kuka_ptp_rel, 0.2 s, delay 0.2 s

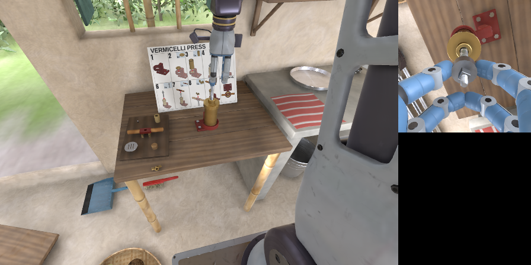R joints 0 16 103 0 61 16, 805 0 279, 1 1 -100, 96 -28 1, 19, tips 19 -18 146, 18 18 146, -18 5 142, -18 -6 142. Torso joints 356. Camera 309 173 568, 68 -15 -72, -21 -98 0

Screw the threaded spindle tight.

PTP_REL {A1 -0.66, A2 -0.40, A3 0.63, A4 -0.10, A5 -0.11, A6 22.73}
GRIP(4.4)
SET_thumb({thumb_x 0.0, thumb_y -1.1, thumb_z 0.5})
SET_index({index_x 0.0, index_y 2.6, index_z 1.5})
SET_middle({middle_x 0.0, middle_y 2.6, middle_z 1.5})
SET_ring({ring_x 0.0, ring_y -2.6, ring_z 1.5})
